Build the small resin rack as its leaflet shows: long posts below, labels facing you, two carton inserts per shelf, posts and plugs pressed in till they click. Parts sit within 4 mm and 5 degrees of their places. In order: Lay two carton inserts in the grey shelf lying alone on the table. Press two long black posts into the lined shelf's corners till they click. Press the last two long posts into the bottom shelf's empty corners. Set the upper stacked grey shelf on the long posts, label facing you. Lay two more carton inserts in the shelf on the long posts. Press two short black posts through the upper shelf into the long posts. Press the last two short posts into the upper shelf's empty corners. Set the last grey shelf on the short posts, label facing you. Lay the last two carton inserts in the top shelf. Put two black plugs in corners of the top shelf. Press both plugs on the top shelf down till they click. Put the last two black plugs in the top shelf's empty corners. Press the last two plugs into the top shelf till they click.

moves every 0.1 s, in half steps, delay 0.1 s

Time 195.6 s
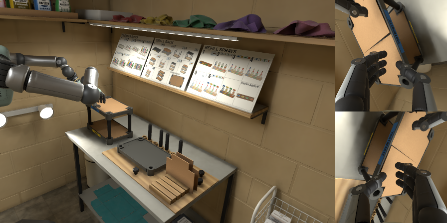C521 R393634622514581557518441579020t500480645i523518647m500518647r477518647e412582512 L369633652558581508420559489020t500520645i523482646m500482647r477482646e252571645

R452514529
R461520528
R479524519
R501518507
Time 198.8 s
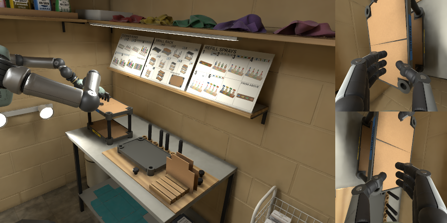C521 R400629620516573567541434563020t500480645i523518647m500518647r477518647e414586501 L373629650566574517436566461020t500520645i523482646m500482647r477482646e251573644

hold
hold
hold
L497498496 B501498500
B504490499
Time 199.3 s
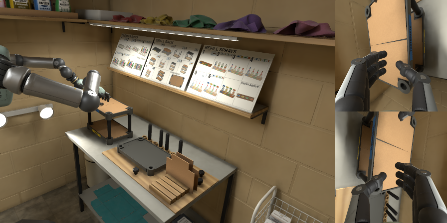C521 R400629620516573567541434563020t500480645i523518647m500518647r477518647e414586501 L373629650566574517436566461020t500520645i523482646m500482647r477482646e251573644

B509480499
B514469498
L513498493502500501500 B518460497
B522452496
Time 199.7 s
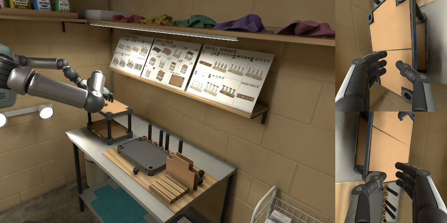C521 R411629615516573567541434562020t500480645i523518647m500518647r477518647e423586497 L383629646566573516436566461020t500520645i523482646m500482647r477482646e260573641

L502498496 B524447496
B526442496
B526441496
B525442496
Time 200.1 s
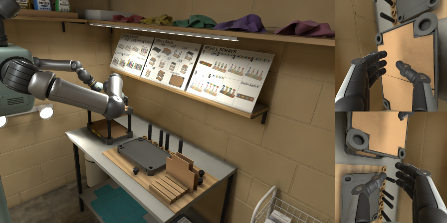C521 R438629604517573567542434562020t500480645i523518647m500518647r477518647e446586486 L410629635566573516435566462020t500520645i523482646m500482647r477482646e285573632

B525445496
B523449496
B520454496
B517461497
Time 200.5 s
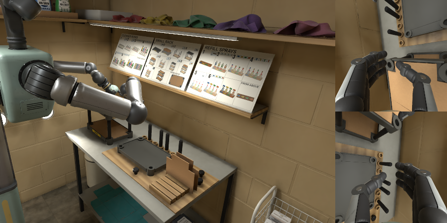C521 R463629592517573566543434561020t500480645i523518647m500518647r477518647e471586474 L437629623566574515435566463020t500520645i523482646m500482647r477482646e311573622

B514470498
B509481499
B504492499
hold
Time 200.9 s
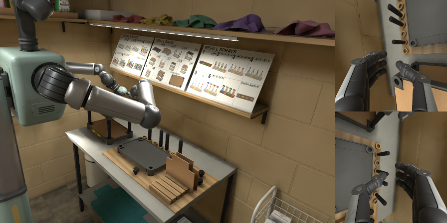C521 R476629586518573566544434561020t500480645i523518647m500518647r477518647e484586467 L450629617566574515434566464020t500520645i523482646m500482647r477482646e325573616

hold
hold
hold
hold
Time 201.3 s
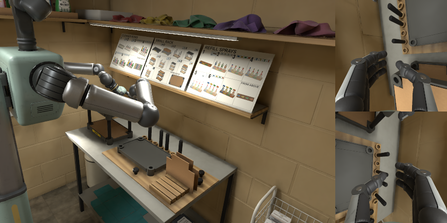C521 R474629587518573566543434561020t500480645i523518647m500518647r477518647e485586467 L448629619566573515435566463020t500520645i523482646m500482647r477482646e326573616

hold
hold
hold
R504510496507508508500t500499500i500501500m500501500r500501500 L504510496493488492500t500501500i500499500m500499500r500499500
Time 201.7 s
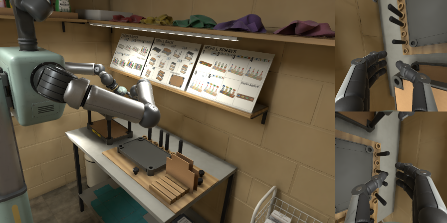C521 R475629586518573566543434561020t500480645i523518647m500518647r477518647e485586467 L449629618566573515435566463020t500520645i523482646m500482647r477482646e326573616

R517524493516516517500t500496500i500504500m500504500r500505500 L513522491486476484500t500505500i500495500m500495500r500495500
R526536488524522523500t500492500i500508500m500508500r500508500 L523532485479468476500t500508500i500492500m500492500r500492500
R531542487531526527500t500491500i500509500m500509500r500509500 L529540483475460470500t500509500i500491500m500491500r500491500
R534546486532528530500 L526544484474458467500
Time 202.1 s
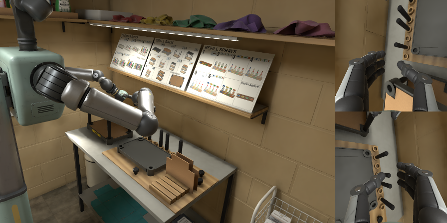C521 R479635586517566573559434546029t500476645i523523647m500523647r477523647e484592460 L453634617573566519453568444030t500524645i523477647m500477647r477477646e325579615

R535550484533530532500r500504500 L526546484472458466500
R534548486534528531500e473544451 L524548488472458466500e511564470
R537554485534526531500 L524552488472460463500
R541560480533526532500 L525558490471462461500
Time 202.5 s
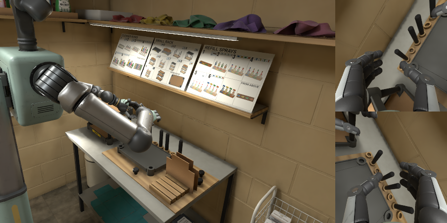C521 R487645583520551583581444515039t500471645i523528647m500528647r477528647e478603447 L459645614580552530491560420040t500529645i523472647m500472647r477472646e325593609

R540562478532524534500 L524558492471464461500
R541566476534522535500 L521564490469466460500
R544566475536520536500 L520564492470468458500e539572437
R544570475536518536500 L521566495471470456500e548570428
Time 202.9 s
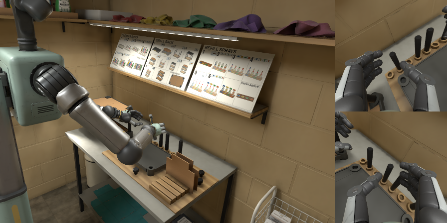C521 R497659579524536590594467488040t500470645i523528647m500528647r477528647e470613440 L464658613583537541528535411040t500530645i523472647m500472647r477472646e330609598

R544570475534516535500 L522566496472470457500e554566420
R538562479529516531500 L519560494474474462500
R529546483522512522500 L513544496481480470500
R513526491512506513500 L506524496489488481500
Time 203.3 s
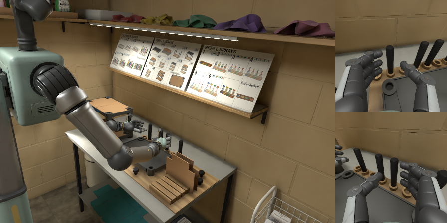C521 R506673574528520594596495472040t500470645i523528647m500528647r477528647e460622443 L469672613582523552552505415040t500530645i523472647m500472647r477472646e339623582

R504504497504504504500
hold
hold
hold
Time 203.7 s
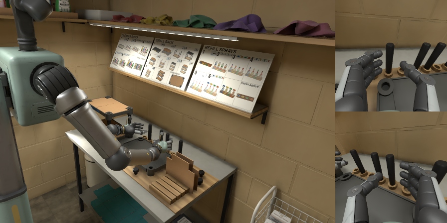C521 R507675573530518594595500470040t500470645i523528647m500528647r477528647e457624445 L469674613582520554555500417040t500530645i523472647m500472647r477472646e343626576

hold
hold
L500500500
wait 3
R502502519 L512502515
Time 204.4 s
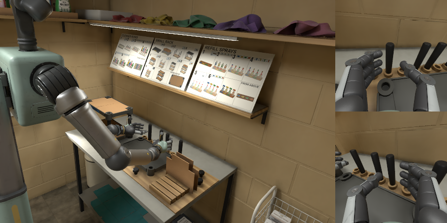C521 R507675573530518594595500470040t500470645i523528647m500528647r477528647e457624445 L470674613582520554555500417040t500530645i523472647m500472647r477472646e343626576

R505506538 L525508530499500497500
R509506545501498498500 L531508531
R511506537 L529506523
R509502531 L527502518
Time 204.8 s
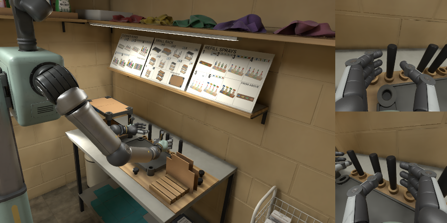C521 R509677580529517594596500470040t500470645i523528647m500528647r477528647e457624454 L474676618582519554555499416040t500530645i523472647m500472647r477472646e349625575

R504500527 L522502513
R501500516 L513500509
hold
hold
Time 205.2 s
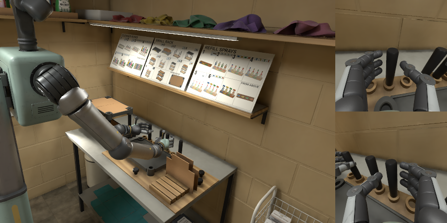C521 R511678586529517594596500471040t500470645i523528647m500528647r477528647e457622462 L480677621582519554555499417040t500530645i523472647m500472647r477472646e356624573

hold
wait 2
Rt500504500i500496500m500496500r500496500 Lt500496500i500503500m500504500r500503500
Rt500505500i500494500m500494500r500495500 Lt500495500i500505500m500505500r500505500
R498496499t500505500r500495500 Lt500495500m500505500
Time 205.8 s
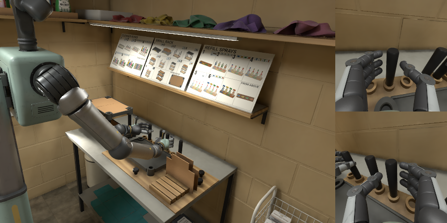C521 R511678586529517594596500471037t500472645i523526647m500526647r477527647e456622462 L480677621582520554555499417037t500528645i523473647m500474647r477473646e356624573

Rt500505500i500494500m500494500r500495500 Lt500495500i500505500m500505500r500505500
Rt500505500i500494500m500494500r500495500 Lt500495500i500505500m500505500r500505500
Rt500505500i500494500m500494500r500495500 Lt500495500i500505500m500505500
Rt500505500i500494500m500494500r500495500 Lt500495500i500505500m500505500r500505500
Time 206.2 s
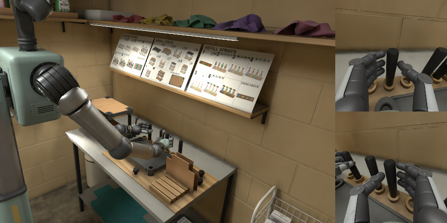C521 R511678586529517594596500471024t500477645i523519647m500519647r477521647e457622462 L480677621582520554555499417026t500523645i523479647m500479647r477479646e356624573

Rt500501500i500494500m500499500r500495500 Lt500495500i500505500m500505500r500505500
Ri500499500r500495500 Lt500500499i500505500m500501500
Rt500502499i500498499m500498499r500499499 Lt500494498i500502499m500503499r500502499
Rt500514495i500493497m500492497r500495498 Lt500482493i500507497m500509497r500507497
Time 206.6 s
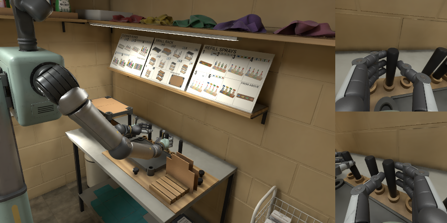C521 R511678586529517594596499471023t500477646i523516648m500518647r477517647e457622462 L480677621582520554555499417022t500522645i523483647m500482647r477482647e356624573

Rt500525489i500487495m500486495r500489495 Lt500472487i500512495m500514495r500512495
Rt500532484i500483493m500483493r500485494 Lt500470484i500515494m500516493r500515494
Rt500530485m500483493r500484494 Lt500471485i500516494m500517493
R498490499i500483493m500482493 L498488499r500516494
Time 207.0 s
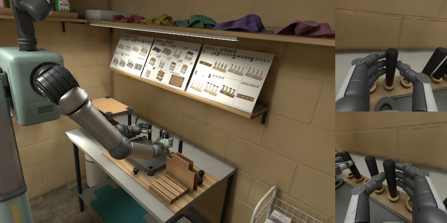C521 R511678586529517594596499471018t500481644i523516647m500517647r477516646e457622462 L480677621582520554555499417018t500518644i523483646m500482647r477482646e356624573

R498474499 L498474499t500473486m500518493e494492517
R498462499e516492481 L496464498e488490523
R496460498e518490482 L496462500
R497454496 L496456500
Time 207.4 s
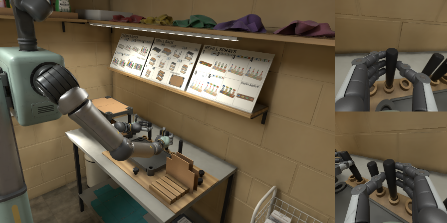C521 R511672586529517594596499470018t500481644i523516647m500517647r477516646e458622459 L480672621582520554555499417018t500518644i523483646m500482647r477483646e354623576

R493446496500502500500 L491446504500498500500
R485432495500504500500 L481434511500496500500
R475420492500506500500 L468422520500494500500e461484538
R470412489500506500500 L460414527500492500500e457478541
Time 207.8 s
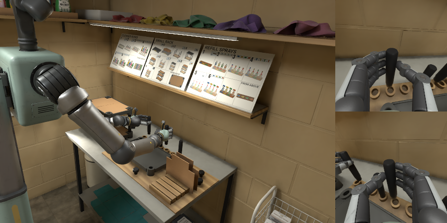C521 R509660585531518593595500468018t500481644i523516647m500517647r477516646e461621452 L477659623581520556557499418018t500518644i523483646m500482647r477483646e348621582

R467414490500506500500 L460414527500490500500e461478537
R470412489500506500500 L460416527500490500500e463478533
R470416489500508500500 L460418527502490501500e465478529
R470414489501508498500e510492485 L459416528502490501500e468476529
